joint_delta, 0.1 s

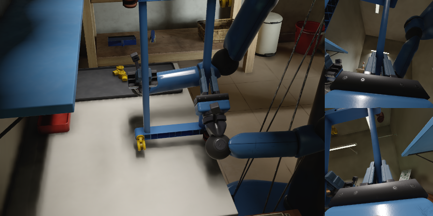R joints 11 16 68 130 -93 85, 555 -136 277, 17 75 64, 98 -21 0, 19. L joints -20 0 88 131 -85 84, 379 -69 277, -15 -74 66, -98 21 0, 19. Torso joints 638. Base. Camera 841 773 801, -29 -77 -56, -94 35 0

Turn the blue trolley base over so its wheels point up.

R500498503500501501540 L501500499499501501481 B500500500
